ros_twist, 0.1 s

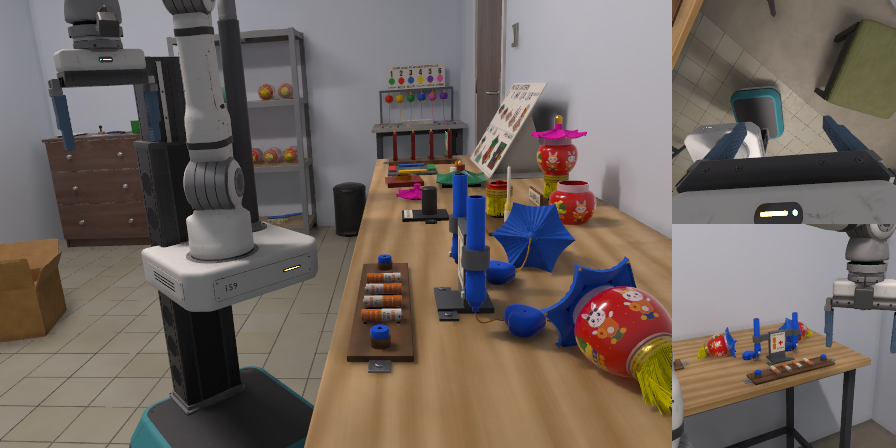R 330 -273 237, 0 0 -100, 0 -100 0, 110. Base. Camera 1134 -495 287, -77 59 -25, 62 78 -6

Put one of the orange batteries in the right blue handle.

twist: {linear: {x: 0.000, y: 0.000, z: 0.000}, angular: {x: 0.00, y: 0.00, z: 0.00}}
gripper: {position: 0.110}
cmd_vel: {linear: {x: 0.181, y: 0.001}, angular: {z: -0.14}}
